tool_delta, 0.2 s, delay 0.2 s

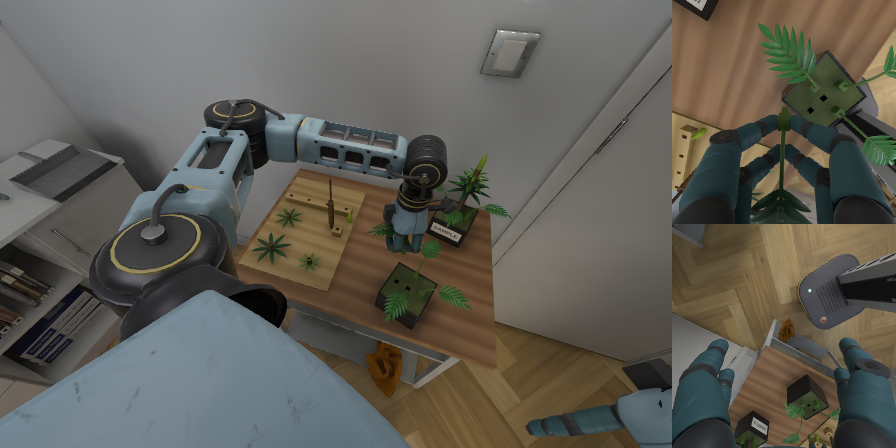R 305 387 8, 0 100 0, -98 0 -20, 112, tips 19 -66 131, 19 66 131, -19 66 131, -19 -66 131. L 139 474 342, -1 100 0, 9 0 -100, 6, tips 18 11 130, 19 -11 130, -19 -4 130, -19 5 130. Base. Head 49 50. Camera 637, 0 76 65, 100 0 0

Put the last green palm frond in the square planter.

R500500501m500500500r500500500 L488534520501500582494t500473484i499541467m500536467r500462467 B500500500
